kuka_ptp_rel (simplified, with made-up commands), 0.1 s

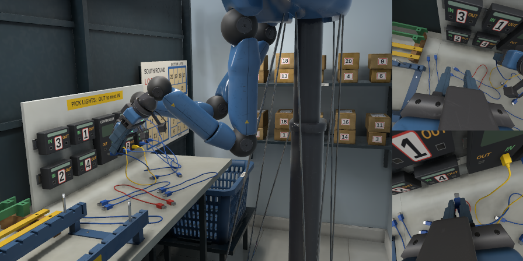R joints -45 31 74 -24 -82 49, 582 158 156, 55 -2 -84, -8 -100 -3, 15. L joints 29 -7 139 20 -91 -21, 458 338 248, 70 0 -71, -1 -100 0, 34. Torso joints 741. Base. Camera -189 1410 495, 33 -93 -19, -94 -33 -3

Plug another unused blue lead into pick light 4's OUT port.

R: PTP_REL {A1 0.19, A2 -0.31, A3 -1.83, A4 -1.53, A5 3.73, A6 -0.49}
R: GRIP(0.0)
